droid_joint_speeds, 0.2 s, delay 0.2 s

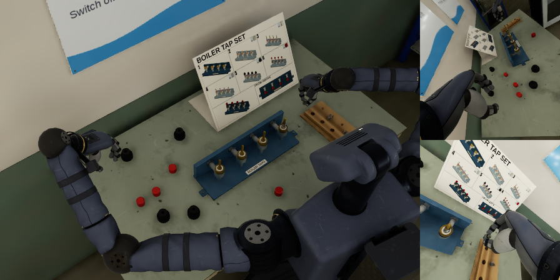R joints 115 61 -112 122 -112 64 -117, 517 -228 969, 0 0 -100, 100 9 0, 2, tips 15 36 124, 16 60 125, 7 44 63, -10 41 57, -21 40 51. L joints 75 68 -33 71 104 -110 -53, 480 481 1093, 1 0 -100, -44 90 0, 35, tips 15 -22 124, 24 -72 125, 6 -72 126, -10 -40 66, -21 -39 59. Torso joints 622. Base. Camera -253 512 2139, 53 -25 -81, -43 -90 0

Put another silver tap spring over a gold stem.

[0.10, -0.70, 0.08, 0.01, 0.16, -0.03, 0.35, 1.00, 0.000, 0.000, 0.000, 0.000, 0.000, 0.000, 0.000, 0.000, 0.000, 0.000, 0.000, 0.000, 0.000, 0.000, 0.000, 0.03, -0.01, 0.00, -0.01, -0.01, -0.02, 0.01, 0.64, 0.000, 0.000, 0.000, 0.000, 0.000, 0.000, 0.000, 0.000, 0.000, 0.000, 0.000, 0.000, 0.000, 0.000, 0.000, -0.008, 0.000, 0.000, 0.00]
